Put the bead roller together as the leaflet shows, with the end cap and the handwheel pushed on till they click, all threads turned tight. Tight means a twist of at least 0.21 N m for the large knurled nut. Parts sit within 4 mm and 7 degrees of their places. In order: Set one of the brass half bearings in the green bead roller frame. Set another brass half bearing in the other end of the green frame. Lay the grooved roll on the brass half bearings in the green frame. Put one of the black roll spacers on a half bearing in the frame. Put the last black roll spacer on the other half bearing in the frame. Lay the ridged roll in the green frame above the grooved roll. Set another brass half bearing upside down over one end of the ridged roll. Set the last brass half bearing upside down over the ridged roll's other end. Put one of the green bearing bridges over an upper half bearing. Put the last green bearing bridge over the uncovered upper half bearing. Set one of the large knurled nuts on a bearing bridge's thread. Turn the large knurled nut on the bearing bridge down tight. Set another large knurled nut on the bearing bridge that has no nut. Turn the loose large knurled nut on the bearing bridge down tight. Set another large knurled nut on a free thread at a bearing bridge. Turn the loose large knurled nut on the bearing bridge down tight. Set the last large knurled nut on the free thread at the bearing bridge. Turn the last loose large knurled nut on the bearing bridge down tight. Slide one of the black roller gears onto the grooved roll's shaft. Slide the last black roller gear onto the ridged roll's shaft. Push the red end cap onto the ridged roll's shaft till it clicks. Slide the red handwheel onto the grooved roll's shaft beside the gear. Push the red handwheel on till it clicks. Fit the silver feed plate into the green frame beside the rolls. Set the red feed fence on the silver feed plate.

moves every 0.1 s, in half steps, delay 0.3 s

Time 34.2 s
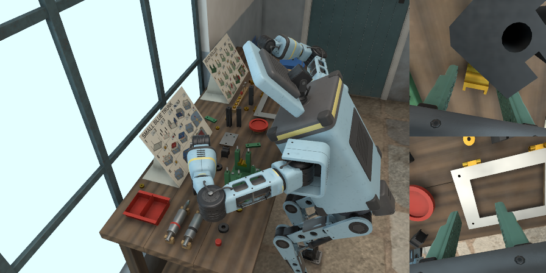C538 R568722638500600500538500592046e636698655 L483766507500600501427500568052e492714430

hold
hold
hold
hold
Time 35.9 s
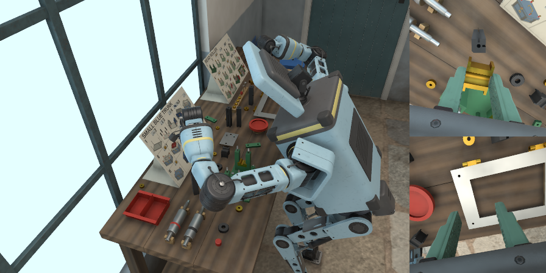C538 R568722638500600500538500592046e637698654 L476720488500600501512499599032e499691418

L482490447500522500500
L491496476
L497498493
hold
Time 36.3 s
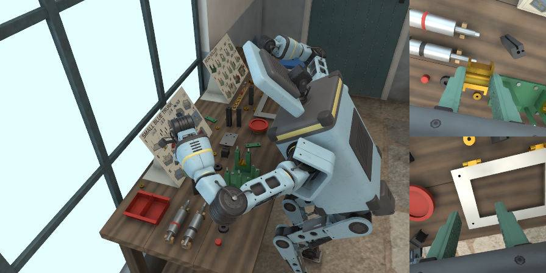C538 R568722637500600500538500592046e636698655 L471717472500600501538499592032e504693409

hold
B499499500
B495494501
B490487501
B485481502
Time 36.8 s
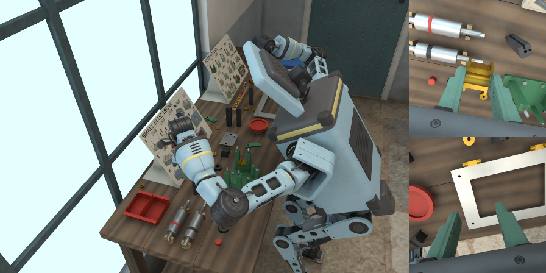C538 R568722638500600500538500592046e636698655 L470717470500600501540499591032e505693408

B480475502
B476470503
B474468503
B473466503
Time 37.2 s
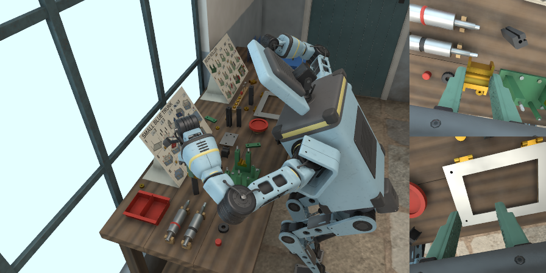C538 R576722642500600500538500593046e644698659 L479717473500600501540499592032e514693412

B473465503
B473466503
B475469503
B477472503
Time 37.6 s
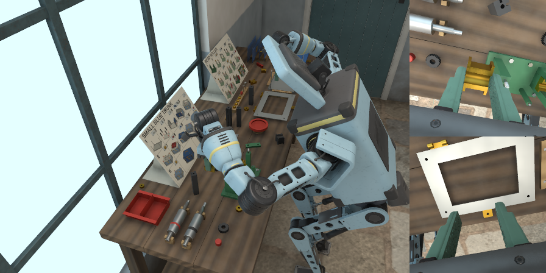C538 R591722650500600500537500593046e660698668 L496717481500600501539499592032e532693419

B481477502
B486483502
B491489501
B496495500
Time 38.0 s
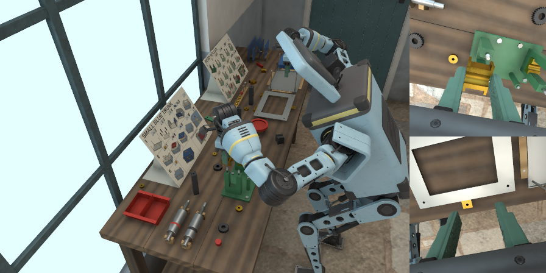C538 R605722657500600500536500593046e672698676 L511716487500600501538499592032e547693426

hold
hold
hold
hold
